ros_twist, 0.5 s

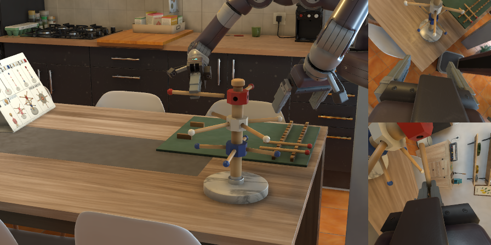R 590 -217 1046, 33 85 -42, 24 35 91, 11. L 453 180 1099, 5 -62 -79, -100 -8 0, 94. Base. Camera 1072 1366 1445, -26 -92 -29, -96 27 -1

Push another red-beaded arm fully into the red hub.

right_twist: {linear: {x: -0.040, y: 0.023, z: 0.000}, angular: {x: 0.00, y: 0.00, z: 0.00}}
right_gripper: {position: 0.000}
left_twist: {linear: {x: 0.000, y: 0.000, z: 0.000}, angular: {x: 0.00, y: 0.00, z: 0.00}}
left_gripper: {position: 0.094}
cmd_vel: {linear: {x: 0.000, y: 0.000}, angular: {z: 0.000}}
